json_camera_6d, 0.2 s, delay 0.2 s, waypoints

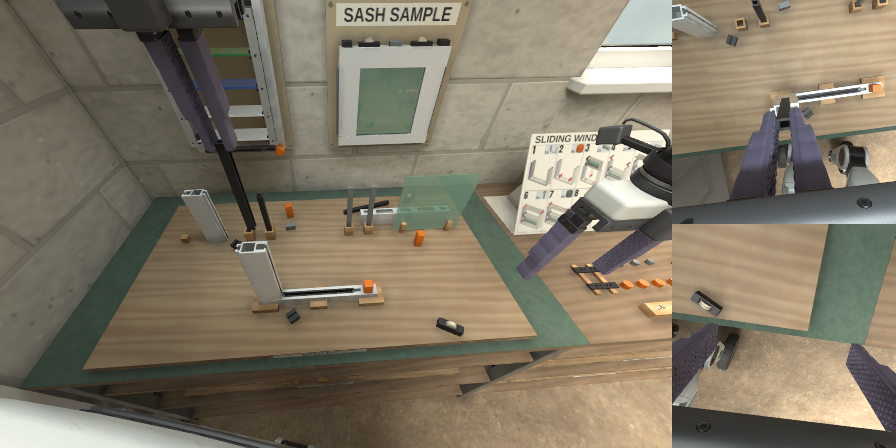R 389 73 401, 0 69 72, 100 -5 5, 128. L -149 -110 303, -1 58 82, 100 -5 5, 13. Base. Head 10 46. Camera 569, 0 -70 -72
{"right": {"position": [0.389, 0.073, 0.401], "rotation": [-0.070, -0.718, 0.693, 0.998, -0.051, 0.048], "gripper": 0.128}, "left": {"position": [-0.149, -0.110, 0.303], "rotation": [-0.069, -0.816, 0.574, 0.998, -0.049, 0.051], "gripper": 0.013}, "base": [0.000, 0.000, 0.000], "head": [0.176, 0.800]}

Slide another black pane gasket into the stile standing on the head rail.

{"right": {"position": [0.389, 0.073, 0.401], "rotation": [-0.072, -0.715, 0.696, 0.997, -0.049, 0.054], "gripper": 0.128}, "left": {"position": [-0.137, -0.083, 0.302], "rotation": [-0.070, -0.812, 0.580, 0.998, -0.052, 0.047], "gripper": 0.000}, "base": [0.000, 0.000, 0.000], "head": [0.174, 0.798]}
